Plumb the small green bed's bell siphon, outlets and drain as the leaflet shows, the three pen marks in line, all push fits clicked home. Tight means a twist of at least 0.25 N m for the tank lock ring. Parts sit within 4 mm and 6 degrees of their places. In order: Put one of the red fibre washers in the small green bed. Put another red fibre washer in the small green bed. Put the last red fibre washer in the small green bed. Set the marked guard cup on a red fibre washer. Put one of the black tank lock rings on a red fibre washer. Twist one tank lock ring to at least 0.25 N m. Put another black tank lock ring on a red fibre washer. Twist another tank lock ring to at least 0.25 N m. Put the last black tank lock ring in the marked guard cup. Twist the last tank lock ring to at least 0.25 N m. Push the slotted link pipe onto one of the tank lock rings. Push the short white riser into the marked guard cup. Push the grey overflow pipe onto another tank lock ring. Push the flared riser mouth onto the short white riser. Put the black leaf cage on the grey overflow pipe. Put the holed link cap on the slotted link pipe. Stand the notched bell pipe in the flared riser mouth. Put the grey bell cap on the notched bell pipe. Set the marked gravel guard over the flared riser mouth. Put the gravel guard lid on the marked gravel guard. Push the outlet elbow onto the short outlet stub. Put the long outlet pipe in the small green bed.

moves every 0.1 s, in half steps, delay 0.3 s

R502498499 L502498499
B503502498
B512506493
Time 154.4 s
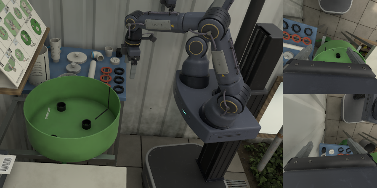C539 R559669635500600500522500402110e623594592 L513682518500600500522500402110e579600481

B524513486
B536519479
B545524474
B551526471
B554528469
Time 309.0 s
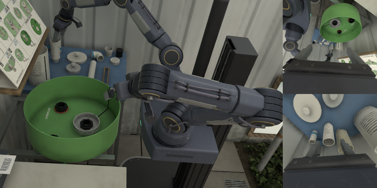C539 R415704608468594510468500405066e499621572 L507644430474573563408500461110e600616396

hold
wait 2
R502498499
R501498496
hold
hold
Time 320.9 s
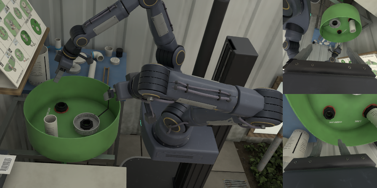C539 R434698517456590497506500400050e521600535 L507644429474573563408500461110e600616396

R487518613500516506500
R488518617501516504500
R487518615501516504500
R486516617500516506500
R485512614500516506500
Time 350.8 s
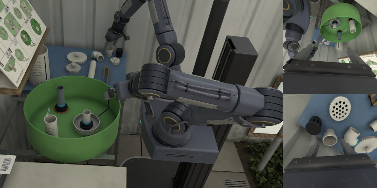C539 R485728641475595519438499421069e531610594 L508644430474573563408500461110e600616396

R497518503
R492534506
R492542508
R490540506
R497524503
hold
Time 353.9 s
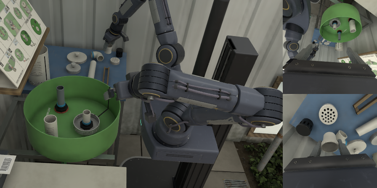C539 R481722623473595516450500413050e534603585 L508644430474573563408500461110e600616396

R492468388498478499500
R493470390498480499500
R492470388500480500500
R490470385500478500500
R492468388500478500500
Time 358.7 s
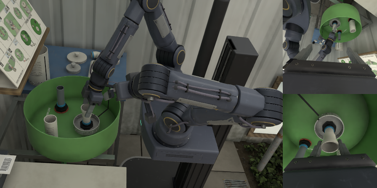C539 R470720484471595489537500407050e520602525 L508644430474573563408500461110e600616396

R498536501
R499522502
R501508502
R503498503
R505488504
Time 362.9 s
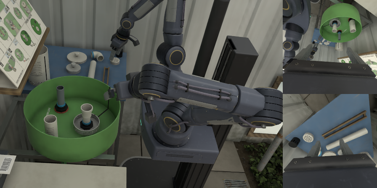C539 R495713597479597511451499413060e551594573 L508644430474573563408500461110e600616396

R518522609499522498500
R518524607501522498500
R516532600500522500500
R513538589500522500500
R509540567500516500500
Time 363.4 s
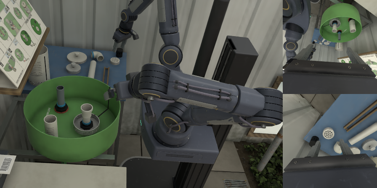C539 R499718624484598513435500424060e538599581 L508644430474573563408500461110e600616396

R503536540
R501522519500502500500
hold
hold
hold
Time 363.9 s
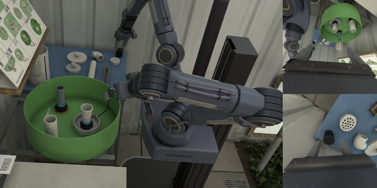C539 R501728641486598515426499433060e530608591 L508644430474573563408500461110e600616396

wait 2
R501500498
hold
R501498498
R501498498
hold
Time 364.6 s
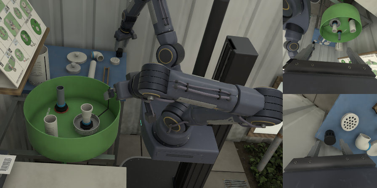C539 R501728641486598515426500433060e530608591 L508644430474573563408500461110e600616396

hold
R499522504
R496546507502500501500
R494556507
R496550507
R499530504
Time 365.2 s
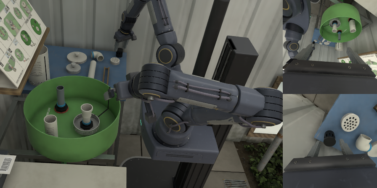C539 R500733642486598515426500433060e527611593 L508644430474573563408500461110e600616396

hold
hold
hold
R500498500500500500468
hold
hold
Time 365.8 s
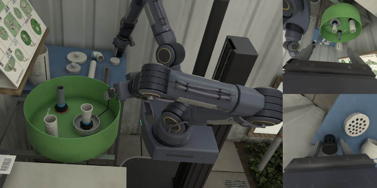C539 R500740643486598516426500433060e525616597 L508644430474573563408500461110e600616396

hold
hold
hold
R501496498
R496474491500498500500
R490450476500494500500
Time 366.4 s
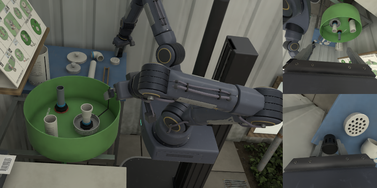C539 R499740643486598516426500433041e525616597 L508644430474573563408500461110e600616396

R478438450500488500500
R469440425500482500500
R461448410500478500500
R456458405500476500500e509464438
R454464402500478500500
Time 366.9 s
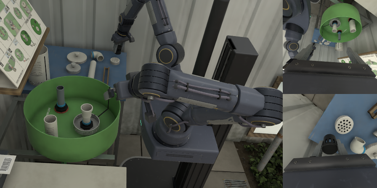C539 R494727631484598514433500426041e528607587 L508644430474573563408500461110e600616396

R453466400498478499500
R453466400498476499500
R454466402500476500500
R454464398500478500500
R455466400500478500500
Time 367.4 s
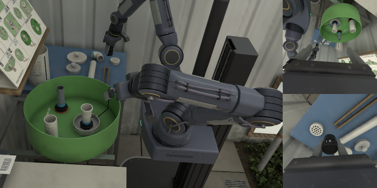C539 R481717604482598510451500413041e531599572 L508644430474573563408500461110e600616396

R453466400500476500500
R453466400498476499500
R453466400498478501500
R453466400499478502500
R453468400500476500500
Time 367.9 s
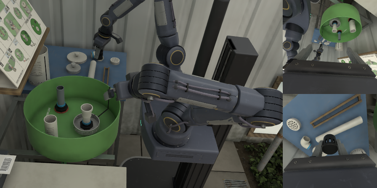C539 R470709580481598507468501405041e533595562 L508644430474573563408500461110e600616396

R454470398500476500500
R455476398498478499500
R455478400498478499500
R453482400498478499500
R454486398499476502500e468512452
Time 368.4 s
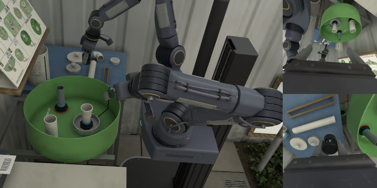C539 R456701550480598502490500400041e531595552 L508644430474573563408500461110e600616396

R454490398499476502500e465516447
R454496398499478502500e462522450
R455508400500478500500
R457518407498480499500
R470530436498486501500
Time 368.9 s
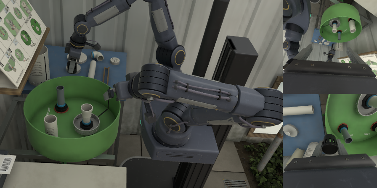C539 R445698525479598498509500400041e522599540 L508644429474573563408500461110e600616396

R483536462498492501500
R494524484
hold
hold
hold
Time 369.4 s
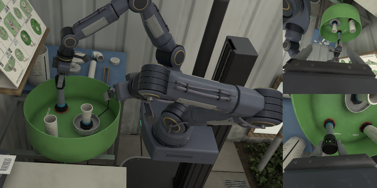C539 R437705509480598495521500402041e513606531 L507644429474573563408500461110e600616396

hold
hold
R503498505
hold
R503498505
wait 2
R503500503502500501500
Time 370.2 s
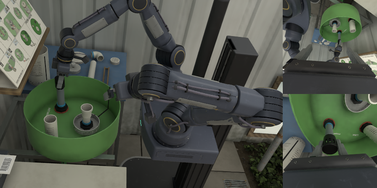C539 R438705510480598495520499402041e513605532 L507644429474573563408500461110e600616396

R503504503
R504512501
R502518501
R502522501
R503522503
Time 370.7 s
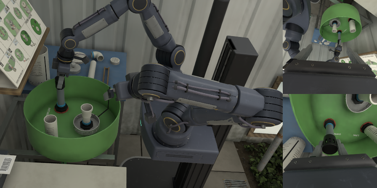C539 R438707510480598496520500402041e512606531 L507644429474573563408500461110e600616396

R503514503
hold
hold
hold
R501510502
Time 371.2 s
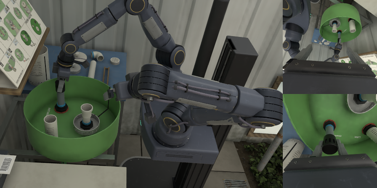C539 R438711510479598496520500402041e510607530 L507644429474573563408500461110e600616396

R501520502
R499528502
R499536502
R499538502
R501536502
R501518502
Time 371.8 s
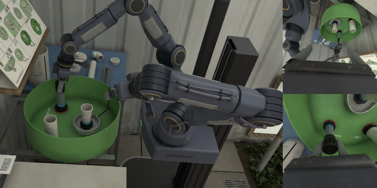C539 R437712510479598496520500402041e509608530 L508644430474573563408500461110e600616396

R503500503
R503496503
hold
hold
R504494501
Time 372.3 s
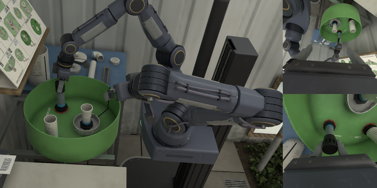C539 R437712510479598496521500402041e510608531 L507645429474573563408500461110e600616396

R504496501501500498516
hold
hold
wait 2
R501498502500500500500
R503494503
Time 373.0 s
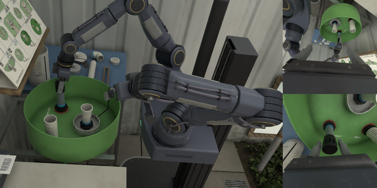C539 R438711510480598496521500402057e510607531 L508644429474573563408500461110e600616396

R509472507
R515446513500500500515
R525426530
R534426549
R540452573
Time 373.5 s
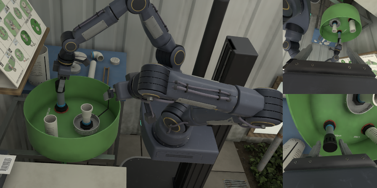C539 R439705511480598496521500402057e514604532 L507644429474573563408500461110e600616396

R541484592
R544510603501500498500
R545524600
R548536598
R550540597e518496540
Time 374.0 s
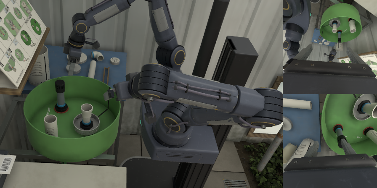C539 R450697533480598496521500402072e525597547 L508644430474573563408500461110e600616396

R551540595501500498500
R552538595
R551534595
R552534597
R554532598
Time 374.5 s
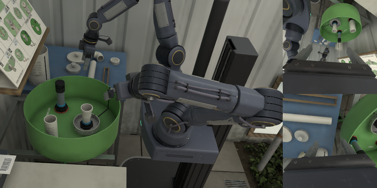C539 R462706557481598496521500402072e530596560 L508644430474573563408500461110e600616396

R554530598
R552530595501500498500
R552530597
R552528595
R552528597
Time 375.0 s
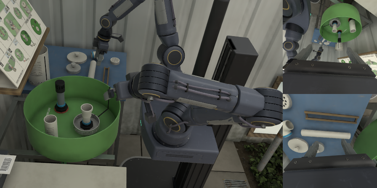C539 R475715582482598496521500402072e534597572 L508644430474573563408500461110e600616396

R552532597
R550536597501500498500
R549542592
R545546585
R532548565
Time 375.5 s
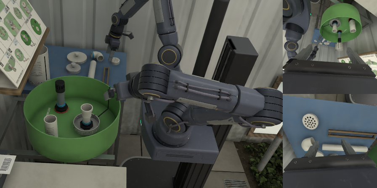C539 R490725611483598496521500402072e535602583 L508644430474573563408500461110e600616396

R518542540
R508526517
hold
hold
hold
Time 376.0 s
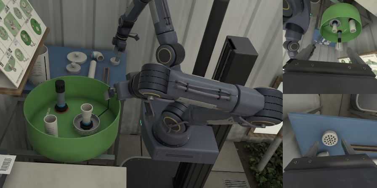C539 R496735623483598496521499402072e531610594 L508644430474573563408500461110e600616396

hold
hold
hold
R499498498
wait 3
R498516499
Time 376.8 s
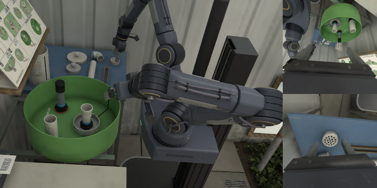C539 R496735622483598496521500402072e531610594 L508644430474573563408500461110e600616396

R496530499
R497536497
R497530497
R498518499
hold
hold
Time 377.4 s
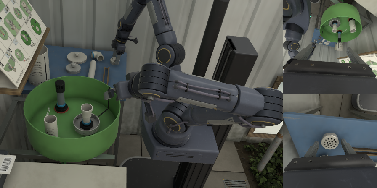C539 R495741622483598496521500402072e528614597 L508644430474573563408500461110e600616396

hold
R502500501500502500470
hold
hold
hold
R501500498
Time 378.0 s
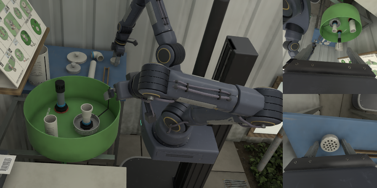C539 R494742622483598496520500402072e528615597 L508644430474573563408500461110e600616396

hold
R499496496
R495478486500498500500
R492458471
R484446446
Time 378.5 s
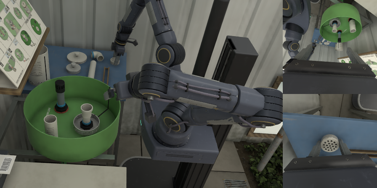C539 R494742622483598496520500402054e528614597 L508644430474573563408500461110e600616396

R476444423500498500500
R473448411500496500500
R469452408e509462436
R468454406500496500500
R468456404
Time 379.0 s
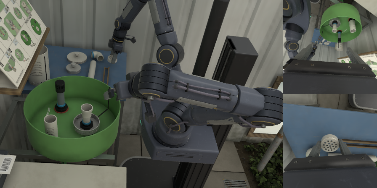C539 R489728604483598497522501403054e531604584 L508644430474573563408500461110e600616396

R469458402498496499500
R469460402
R467462402500496500500
R467462402
R469462402498496499500
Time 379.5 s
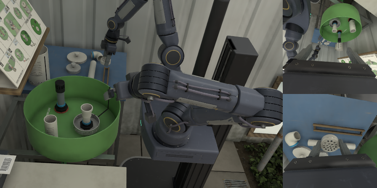C539 R481718581483599496525500403054e534597570 L508644430474573563408500461110e600616396

R468460404
R469462402
R467462402499496502500e496494453
R467464402
R467464402500496500500
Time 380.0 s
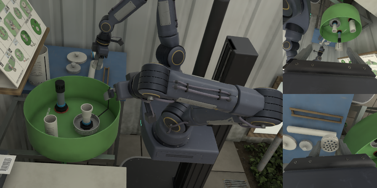C539 R472708555484599495527500404054e536594560 L508644430474573563408500461110e600616396

R468466400
R469472402498496499500
R468478400
R467484402499496502500
R468486400
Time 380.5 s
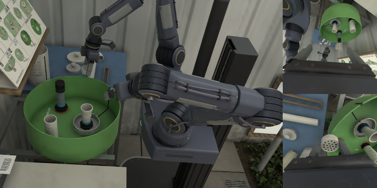C539 R463699528484599495530500405054e533594546 L508644430474573563408500461110e600616396

R468490400
R466496397498496499500
R468498400
R466500399499496502500e472534430
R466502397499496502500e472540428
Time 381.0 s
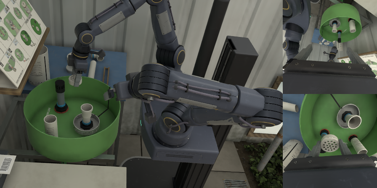C539 R453696498484599494534500406054e525598530 L508644429474573563408500461110e600616396

R468506400e469546433
R469510402498498499500e467550439
R468516404498496501500
R471524411
R480530436
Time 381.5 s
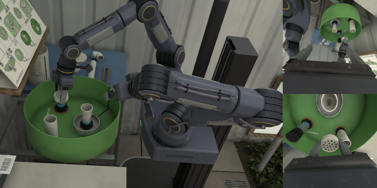C539 R445698473484599494536500407054e517610512 L507644429474573563408500461110e600616396

R488532461500498500500
R494520486
R499506498
hold
hold
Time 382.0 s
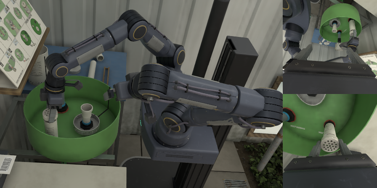C539 R440705457484599494538500407054e511622502 L507644429474573563408500461110e600616396

hold
hold
R503498505
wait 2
R503498503
hold
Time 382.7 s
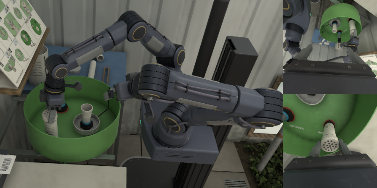C539 R440705457484599494538500407054e511621502 L507644429474573563408500461110e600616396

hold
R501500502
R501504502
R501512502498500501500
R501518502
R501522502
R502522501
R502514501
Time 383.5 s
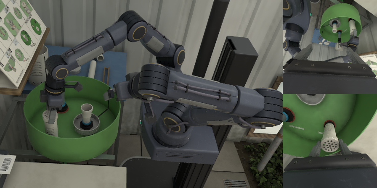C539 R440707458484598493538500407054e511621502 L507644429474573563408500461110e600616396

hold
hold
hold
R501508502
R499518502
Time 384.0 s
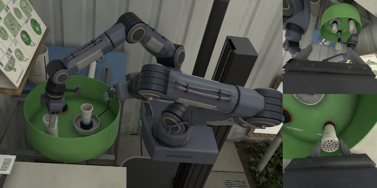C539 R440711458484598493538499407054e510623502 L508644429474573563408500461110e600616396

R499526502
R499536502
R500536500
R499532502501500498500
R501514502
R503496503
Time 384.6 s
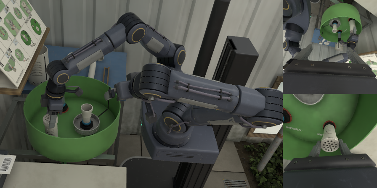C539 R440711458483598493538500407054e509623502 L508644430474573563408500461110e600616396

R503492503
hold
hold
hold
R502494501
